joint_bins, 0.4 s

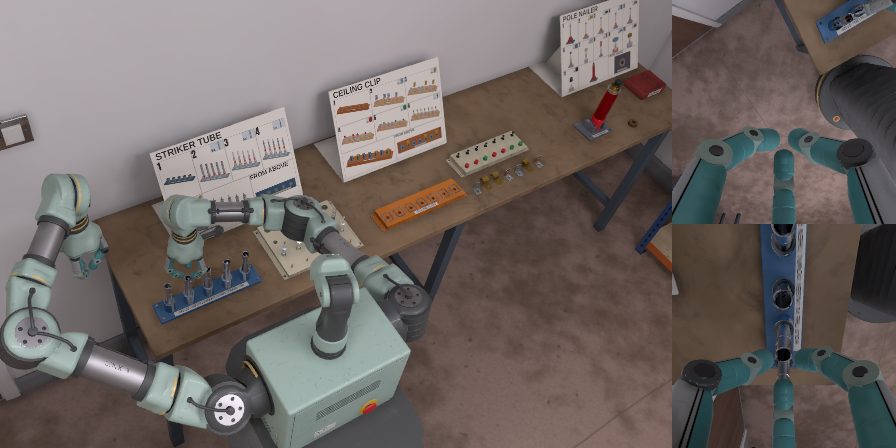R joints 81 -3 -78 71 119 -122 -36, 518 90 153, 0 0 -100, -87 50 0, 22, tips 0 -19 147, 17 9 147, -16 9 147. L joints 131 51 -111 93 -108 125 -94, 472 332 388, 0 0 -100, 0 -100 0, 9, tips 0 13 147, 11 -6 146, -11 -6 147. Torso joints 364. Base. Camera -476 455 1687, 48 -40 -78, -52 -85 11

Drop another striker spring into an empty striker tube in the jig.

133 165 131 157 143 121 125 39 128 128 128 128 128 128 128 128 128 128 128 128 128 128 128 128 18 128 128 128 128 128 128 128 128 128 128 128 128 128
